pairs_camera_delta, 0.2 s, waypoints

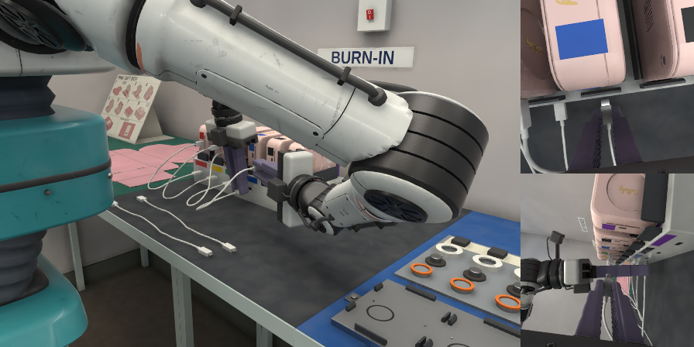R 0 -10 835, -43 -25 87, 0 96 28, 12. L -49 34 976, 13 91 39, 69 20 -70, 15. Base. Camera 349, 0 -96 -28

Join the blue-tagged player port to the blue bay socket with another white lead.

R: position x=+0 y=+0 z=+0 grip=-12 | L: position x=+3 y=-2 z=+3 rotation rx=+0.0 ry=-0.1 rz=+0.0 grip=-15 | base forward=+0 left=+0 turn_left=+0.0
